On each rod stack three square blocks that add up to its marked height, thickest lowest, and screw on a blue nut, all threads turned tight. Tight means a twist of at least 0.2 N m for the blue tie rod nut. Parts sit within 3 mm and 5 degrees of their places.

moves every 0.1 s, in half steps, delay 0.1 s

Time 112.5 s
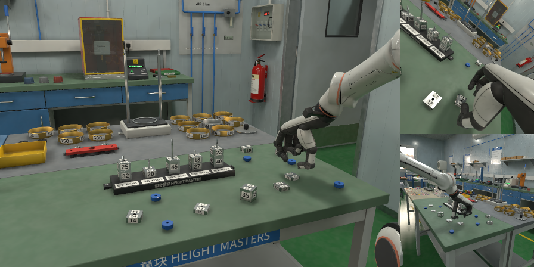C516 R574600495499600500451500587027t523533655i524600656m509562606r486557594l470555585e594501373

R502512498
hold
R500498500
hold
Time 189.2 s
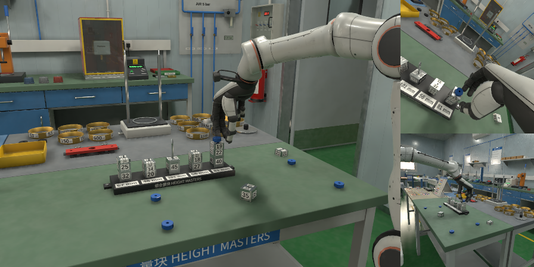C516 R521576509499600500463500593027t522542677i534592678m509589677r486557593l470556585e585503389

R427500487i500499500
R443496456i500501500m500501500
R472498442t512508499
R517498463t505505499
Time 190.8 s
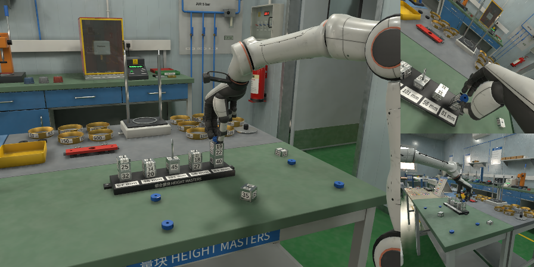C516 R514576508499600502463498593026t522543676i533590677m509591678r486557593l470556585e583504389

R502498500502484500500i500501501
R502498500502462500500
R504498498500452500500
R502498500500448500500
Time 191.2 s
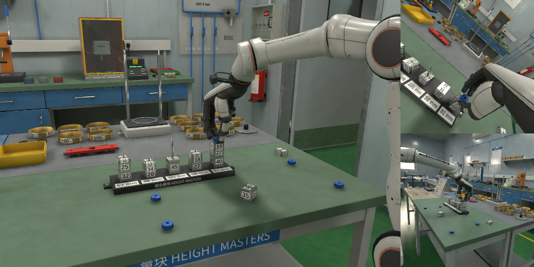C516 R514576508500600503447498585027t522543676i534591678m509591678r486557593l470556585e584504390

R502498500500446502500
R502498500498444502500
R502496500498440502500
R502498500500440502500t500501500i500497500m500498500
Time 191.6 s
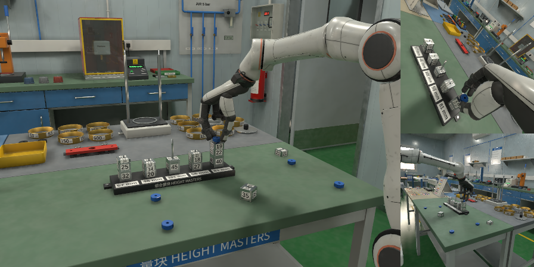C516 R514576508500600503417499556027t522543676i533591678m509591678r486557593l470556585e583505396

R502500500500460502500t500504500i500494500m500495500
R502502498
R502502498498500502500t500499500i500494500m500495500
R500500498498506502500i500499500m500495500
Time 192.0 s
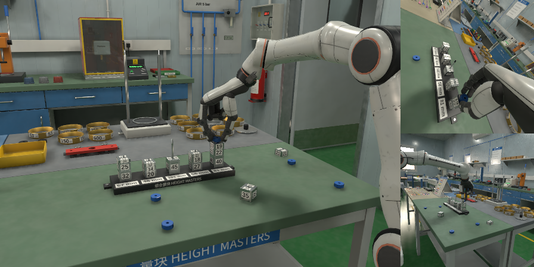C516 R514576508499600503406498535020t521544677i534586679m509586678r486557593l470556585e582508403

R500500498498510500500t500498500m500495500
R502500498500516500500t501514497i499493498m500496498r500500499l500500498
R502498498500524500500t502528492i498485495m500489494r500500496l501500496
R502498498500532500500t504539485i497480492m499483490
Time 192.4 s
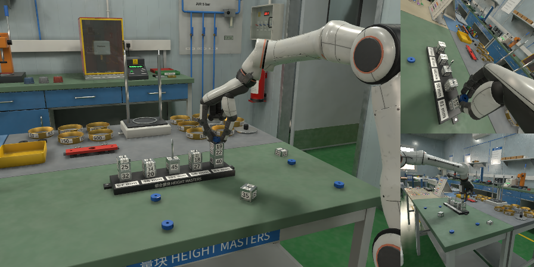C516 R514577508499600502410498544018t521545676i534583678m509584678r486557593l470556584e582507401

R502498498500544500500r500500496l501501496
R502498498500552500500t507538485i495481493m499481491r500500496l501501496
R502498498502554500500m499482492r500500496
R502498498502554500500t510537486r500501496l500501497
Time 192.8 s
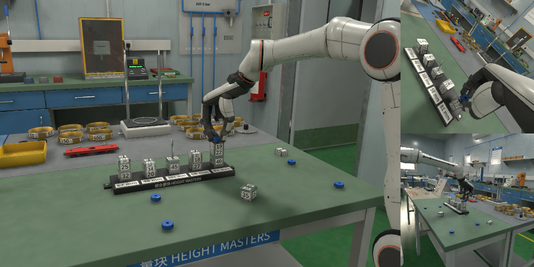C516 R514577508499600501434498575015t517547676i534582678m508583677r486557586l470557578e584504393

R502498498502552498500i496480492r500501496l500501497
R502500500502552498500
R502500500500554498500t511536486r499501496l500501497
R502500500500556498500t511535487m500484493l500501497
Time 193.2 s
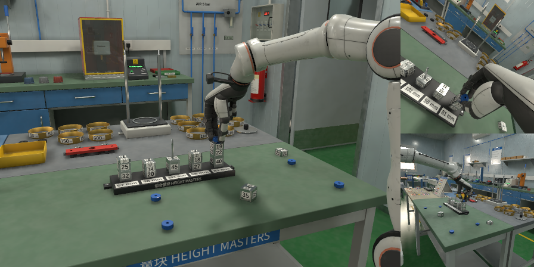C516 R514576508498600502468498595014t517547676i535582678m507583677r486558582l470558575e583503389

R502500500500556498500t512537485i494480492m500482492r499502498
R502500500500556498500r500502499l500501499
R502500500500558498500t513537485m500482491r500502499
R504498500500556498500r500502499
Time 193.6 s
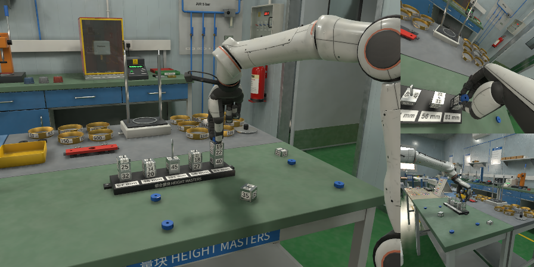C516 R513576508499600503509498600015t516547676i534582678m508584678r486560580l469560572e579505391

R504500500498554500500
R504500498498550500500t514538485
R504500498498534498500
Rt517538485
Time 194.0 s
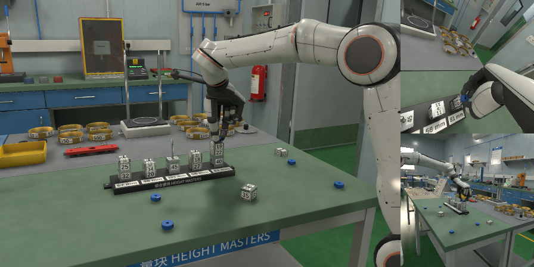C516 R514576508499600503542498591014t515547676i534582678m508583677r486561579l469560572e572507396

R504500498498504498500
hold
Rt517534488i496481492m500484492
Rt508516496i498491497m500492497
Rt500499500i500501500m499500500
Rm499501500
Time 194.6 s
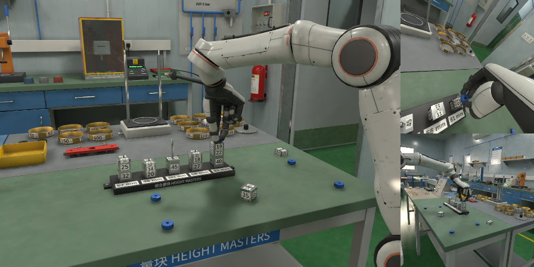C516 R514576508500600503543498590015t515546676i534582678m509583678r486561579l469560572e572507396

Rt501499500i499502500m500502500
Rt501499500i499502500m500502500
R502498498t501497500i499503500m500504500
Rt504493500i500509499m500507500r500498506l501497504
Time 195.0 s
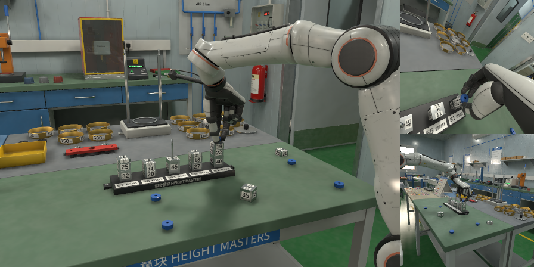C516 R514577508500600502543498590020t514544676i534586678m508586678r486561579l469560572e572508396

Rt506494500i500510499m501506500r500498505l500498504
Rt505498501i500506500m501504500r500497509l501497508
Rt503500500m501503500l501499504
R500492498t501499500i500500501m500503500r500500505
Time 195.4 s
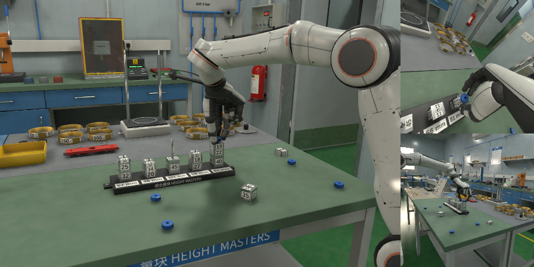C516 R514576508500600502543498590034t520539676i534595678m509593678r486558587l469556579e572508397

R500482496500498502500t501499500r500500503l500500502
R495470490500492502500r500500503
R487462481500486500500i500500499r500500503l500500502
R474464468500476500500r500500502l501500503
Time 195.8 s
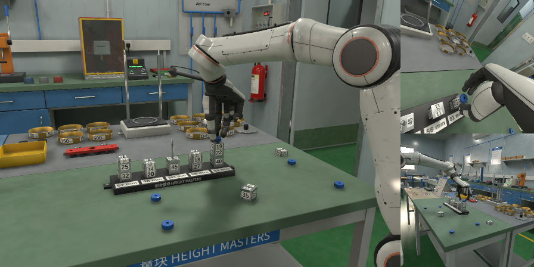C516 R513573507499600502541499591036t521538676i534595679m509595678r486558592l469556581e572507395

R467472458500470500500
R463482451500466500500
R461492451500464500500
R460496449498462502500
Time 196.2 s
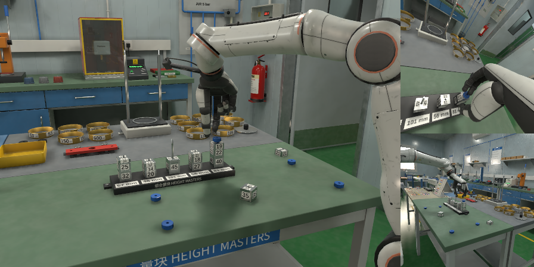C516 R505568498500600502517498598036t521538676i534595678m509595678r486558594l470556584e577504388

R462498449498462502500t500499500i500501500m500501500
R462498449500462502500
R462498449500464502500
R460498449498464502500
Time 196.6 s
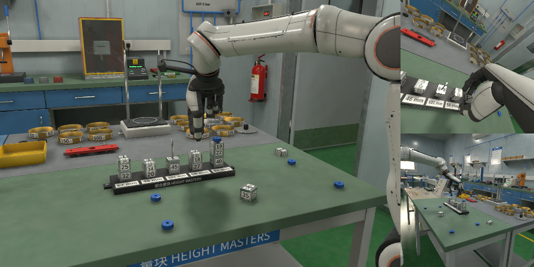C516 R496567487500600502489498599038t521537676i534596678m509596678r486558594l470556584e581503383

R460498449498464502500
R462500449498464502500
R462498449498462502500
R461498451498462502500
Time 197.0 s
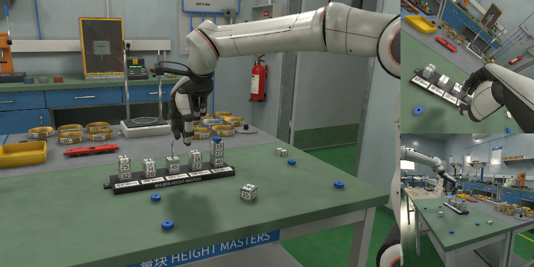C516 R486568476500600501462499592038t521537676i534596678m509596678r486558594l470556584e583502380

R461502451498464502500
R460518449498464502500
R459536451498464502500
R465562455498466502500
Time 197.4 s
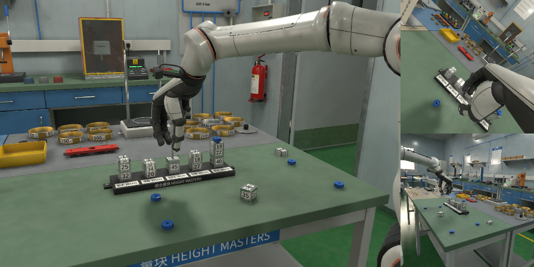C516 R478569466501600501440500580038t521537676i534596678m509596678r486558594l470556584e583502379

R471584460498470502500
R478592470498478502500
R487586481498486502500
R495568490
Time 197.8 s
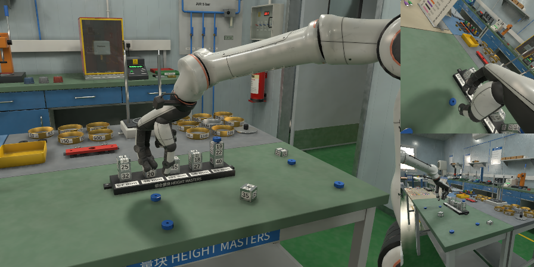C516 R471588458501600501423501564038t521537676i534596678m509596678r486558594l470556584e580503381

R500544496
R502520498500500504500
hold
hold
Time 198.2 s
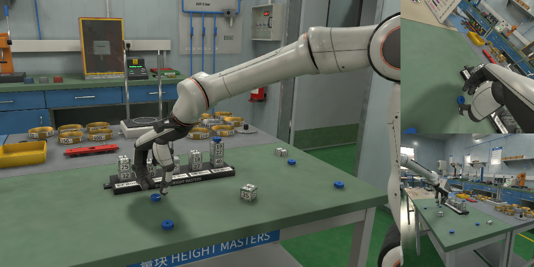C516 R470596457500600500422500562038t521537676i534596678m509596678r486558594l470556584e579503382

hold
R504500500
hold
hold
R502502498
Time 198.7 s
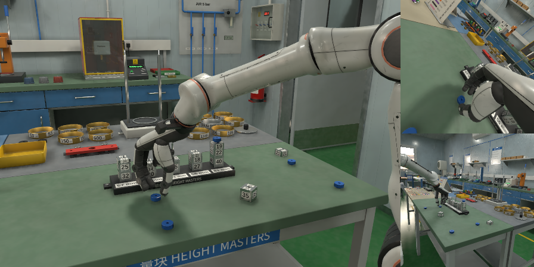C516 R470596457500600500422500563038t521537676i534596678m509596678r486558594l470556584e579503382

R502508498
R502518498
R502524498
R502520498500500500500
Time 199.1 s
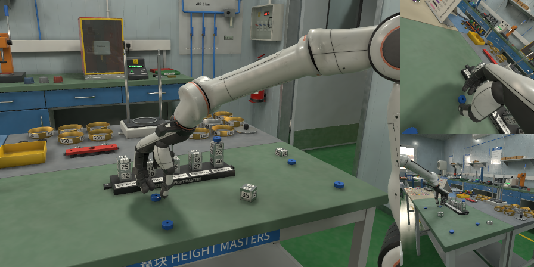C516 R470599456500600500422500563038t521537676i534596678m509596678r486558594l470556584e578503382

R504514498
hold
R502500500
hold
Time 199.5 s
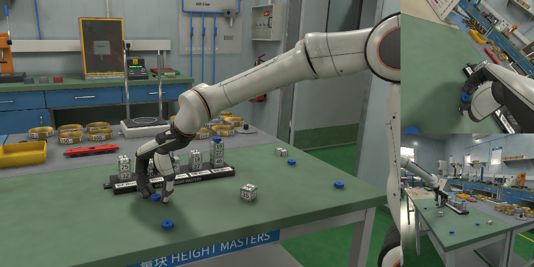C516 R470602456500600500422500563038t521537676i534596678m509596678r486558594l470556584e578503383

Rt500505500i500496500m500495500
R502500500t500511500i500490500m500489500
Rt500511500i500489500m500488500
Rt501503500i500499500m500499500
Rt501509497i499498499m500497498r500500497l500500498
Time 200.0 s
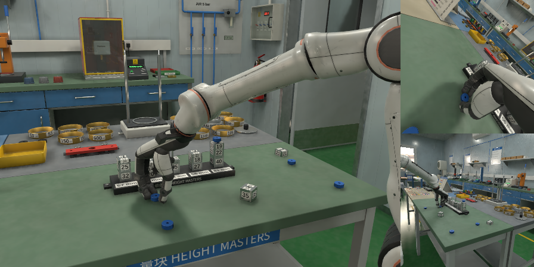C516 R470602456500600500422500563020t521545677i534586678m509586678r486558594l470556584e578503383

Rt502515495i499495498m500495497r500500496l501500496
R502500500500500500500t502516495i499492498m500493497r500500496
Rt501513496m500493497r500500496l501501496
Rr500500496l501501496
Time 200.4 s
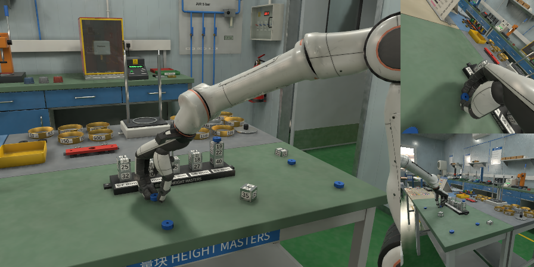C516 R470602456500600500422500563018t522548675i534588678m509587677r486557589l470556581e578503383

Rr499500496
Rr499501496l500501497
Rr500501496l500501497
hold
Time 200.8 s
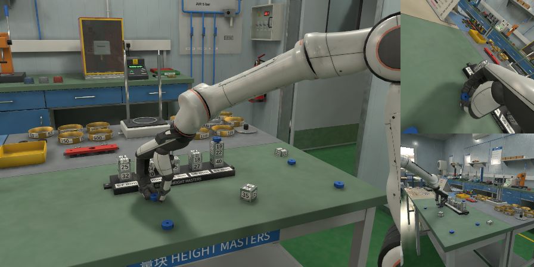C516 R470602456500600500422500563017t522548675i534587678m509587677r486557585l470557577e578503383

Rr500501497l500501497
hold
R502496498r499502498
R502490498
